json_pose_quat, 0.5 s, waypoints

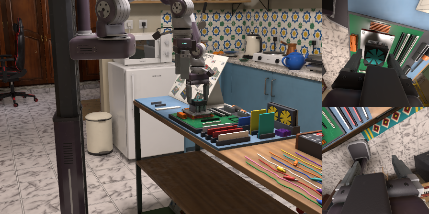R 291 -379 296, 0 0 -100, 0 -100 0, 94. L 433 2 112, 0 0 -100, 96 28 0, 76. Base. Camera 39 -1748 512, 12 96 -24, 99 -13 -1
{"right": {"position": [0.291, -0.379, 0.296], "rotation": [0.001, -1.000, 0.000, 0.001], "gripper": 0.094}, "left": {"position": [0.433, 0.002, 0.112], "rotation": [0.000, 0.599, 0.801, 0.001], "gripper": 0.076}, "base": [0.000, 0.000, 0.000]}

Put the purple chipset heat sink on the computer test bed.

{"right": {"position": [0.291, -0.379, 0.295]}, "left": {"position": [0.432, 0.003, 0.127], "rotation": [0.004, 0.599, 0.800, 0.003]}, "base": [0.000, -0.001, 0.000]}
